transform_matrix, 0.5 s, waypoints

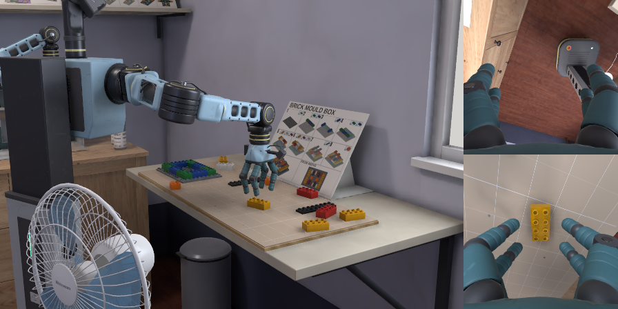R 244 -538 73, -1 0 -100, -99 12 1, 52, tips 19 -34 131, 19 34 131, -19 35 132, -19 -34 131. L 286 419 299, 0 0 -100, 0 -100 0, 112, tips 19 66 131, 19 -66 131, -19 -66 131, -19 66 131. Base. Camera -1062 -1314 510, 81 54 -22, 55 -83 -1
right matrix: -0.124 -0.992 -0.010 0.244 -0.992 0.124 0.000 -0.538 0.001 0.010 -1.000 0.073; gripper: 0.052; thumb: 0.019 -0.034 0.131; index: 0.019 0.034 0.131; middle: -0.019 0.035 0.132; ring: -0.019 -0.034 0.131
left matrix: 1.000 0.001 0.000 0.286 0.001 -1.000 0.000 0.419 0.000 0.000 -1.000 0.299; gripper: 0.112; thumb: 0.019 0.066 0.131; index: 0.019 -0.066 0.131; middle: -0.019 -0.066 0.131; ring: -0.019 0.066 0.131
base: 0.000 0.000 0.000

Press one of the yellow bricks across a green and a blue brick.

right matrix: -0.124 -0.992 -0.010 0.244 -0.992 0.124 0.000 -0.536 0.001 0.010 -1.000 0.054; gripper: 0.042; thumb: 0.019 -0.029 0.131; index: 0.019 0.029 0.131; middle: -0.019 0.030 0.132; ring: -0.019 -0.029 0.131
left matrix: 1.000 0.001 0.000 0.286 0.001 -1.000 -0.001 0.419 0.000 0.001 -1.000 0.299
